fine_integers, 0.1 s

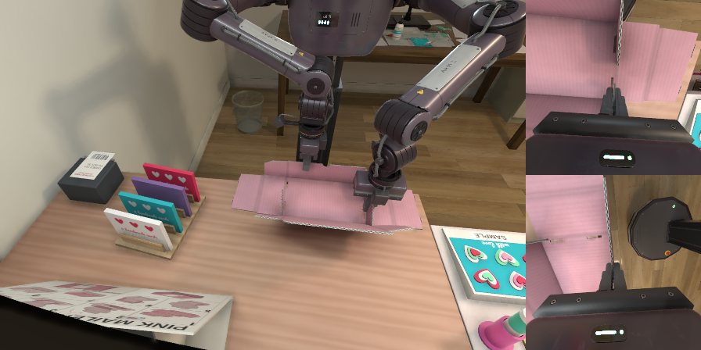R 401 -61 909, 0 -1 -100, -100 4 0, 2. L 530 105 895, -11 0 -99, 5 100 0, 2. Base. Camera 1036 -109 1498, -70 -9 -71, -11 99 -2
40110,-6091,90903,21744,-22602,66,207,53022,10502,89472,-695,-30257,9,195,0,0,0

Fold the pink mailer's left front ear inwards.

40129,-6179,90727,21707,-22624,-27,0,52888,10713,89094,-707,-30874,-42,348,0,3,1
